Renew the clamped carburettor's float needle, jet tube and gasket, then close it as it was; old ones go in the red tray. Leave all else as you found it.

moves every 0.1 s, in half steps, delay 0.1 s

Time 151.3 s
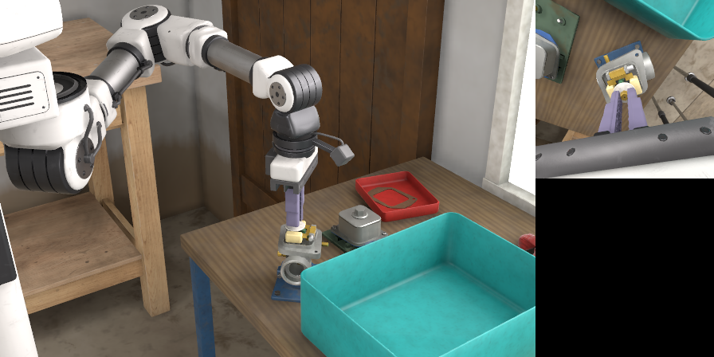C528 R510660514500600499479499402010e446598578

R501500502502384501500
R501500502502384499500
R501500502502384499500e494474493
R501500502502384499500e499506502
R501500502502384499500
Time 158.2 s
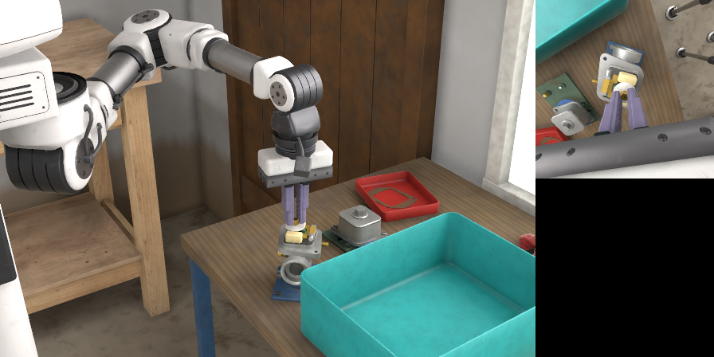C528 R510660514500600500410499457010e447601578

R500500500500384500500
R500500500500384500500
R500500500502384499500
R501500502502384501500
R501500502502384501500
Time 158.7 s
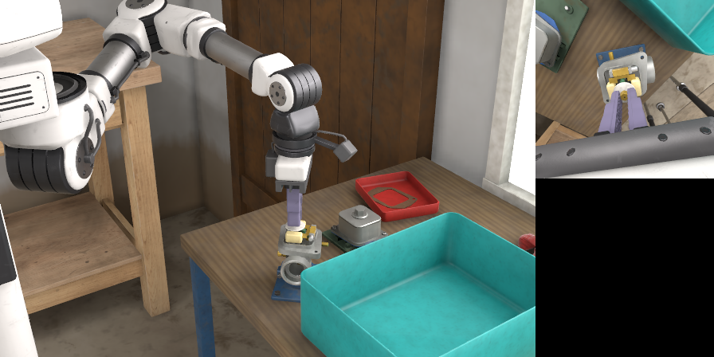C528 R510660514500600499496499400010e446593577

R501500502502384499500e498494499
R501500502502384499500e499506502
R501500502502384499500e499494498
R501500502502384499500e501506502
R501500502502384499500
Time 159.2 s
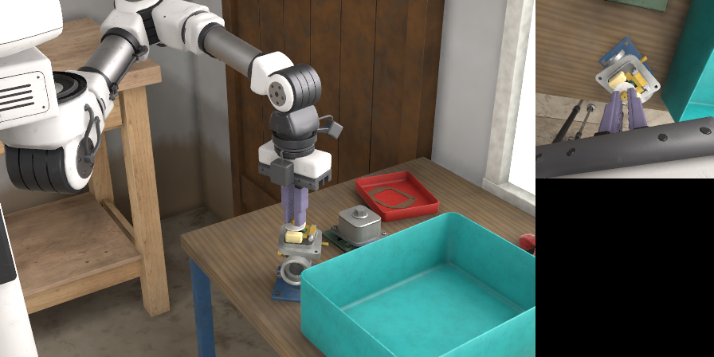C528 R510660513501600499587499450010e445589575

R501500504501384502500e500480492
R501500504502384501500
R501500502502410499500
R501500502502458499500
R501500502500490500500
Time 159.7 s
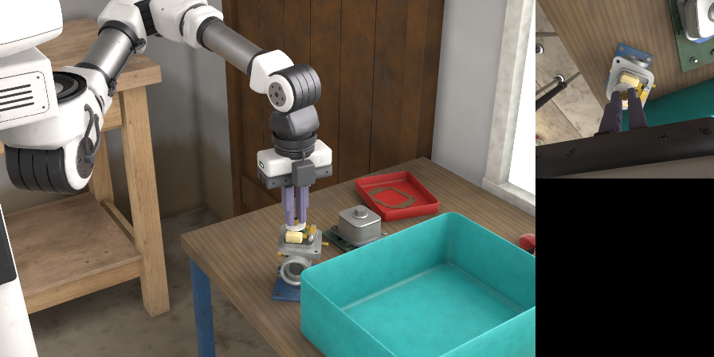C528 R510660513501600500591499540010e444584574

hold
hold
R501500502502502499532
hold
hold
hold
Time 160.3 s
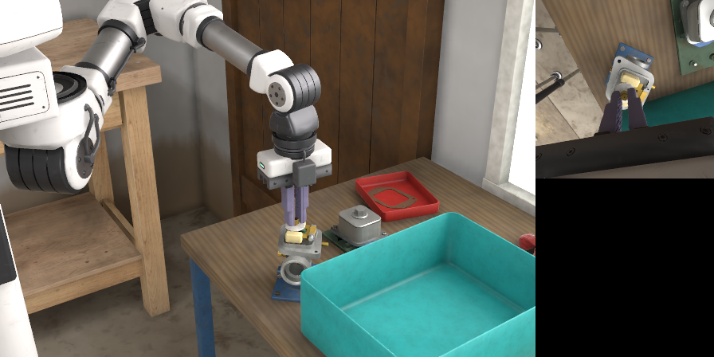C528 R510660514501600500591499542015e444583573

R500500500500500500500
hold
R500502500500516500500
R500502500500546500500
R500502500500566500500
